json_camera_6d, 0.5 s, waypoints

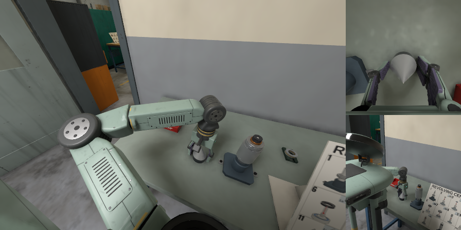R 119 174 513, 0 79 62, -83 -35 44, 68. Base. Camera 481, 0 -78 -62
{"arm": {"position": [0.119, 0.174, 0.513], "rotation": [-0.556, 0.514, -0.653, -0.831, -0.345, 0.436], "gripper": 0.068}, "base": [0.000, 0.000, 0.000]}

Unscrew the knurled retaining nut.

{"arm": {"position": [0.121, 0.143, 0.487], "rotation": [-0.643, 0.474, -0.602, -0.766, -0.399, 0.504], "gripper": 0.068}, "base": [0.000, 0.000, 0.000]}
